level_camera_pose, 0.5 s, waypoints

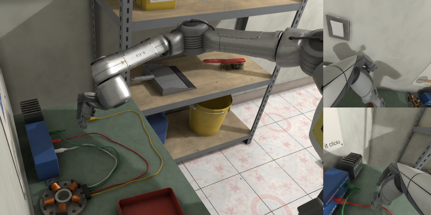R -204 708 767, -37 92 -14, -35 1 94, 9, tips 17 33 121, 18 69 123, 7 47 79, -11 43 71. L 61 427 170, -47 67 58, 76 -3 65, 104, tips 9 10 133, 25 -112 135, 6 -113 135, -11 -113 131. Camera 768, 6 63 78, 100 -10 0
R449677442463592486465501594009t500500500i500500500m500500500r500500500 L515607292453567558576497565104t500500500i500500500m500500500r500500500

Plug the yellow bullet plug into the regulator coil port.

R461684460459590487471500596013t499498501i499502501m500501501 L515607293453567558576497565104
